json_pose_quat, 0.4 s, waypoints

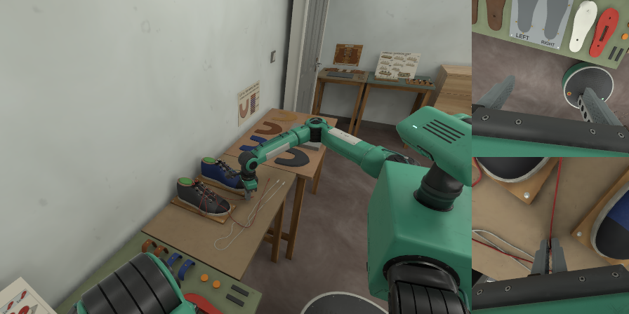R 627 -207 29, 1 1 -100, 67 -74 0, 6. L 456 533 367, 0 0 -100, 0 -100 0, 110. Base. Camera 314 599 817, 35 -76 -54, -91 -41 -2
{"right": {"position": [0.627, -0.207, 0.029], "rotation": [0.002, -0.932, -0.362, -0.004], "gripper": 0.006}, "left": {"position": [0.456, 0.533, 0.367], "rotation": [0.001, 1.000, 0.000, -0.002], "gripper": 0.110}, "base": [0.000, 0.000, 0.000]}

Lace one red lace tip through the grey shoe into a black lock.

{"right": {"position": [0.563, -0.275, 0.057], "rotation": [0.004, -0.977, -0.212, -0.003], "gripper": 0.000}, "left": {"rotation": [0.000, 1.000, 0.000, -0.001]}}
